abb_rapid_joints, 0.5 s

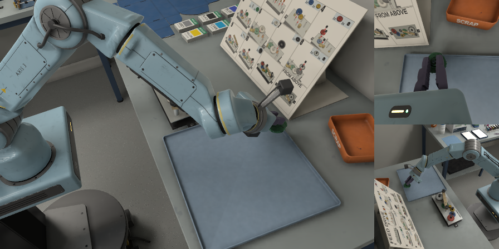R joints 21 47 -20 86 82 51 55, 708 -291 76, 80 13 -58, 15 -99 -1, 12. Torso joints 405. Base. Camera 396 -674 589, 16 67 -73, 92 -36 -12
MoveAbsJ [20.5,47.1,-19.9,85.6,82.1,50.6,55.0], vmax, fine, tool0;
g_MoveTo 12.3;
Set_torso [404.6];
Set_base [0.0,0.0,0.0];

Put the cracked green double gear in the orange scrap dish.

MoveAbsJ [17.6,61.0,-29.3,58.4,77.7,39.6,91.2], vmax, fine, tool0;
g_MoveTo 2.8;
Set_base [-0.1,0.0,0.0];
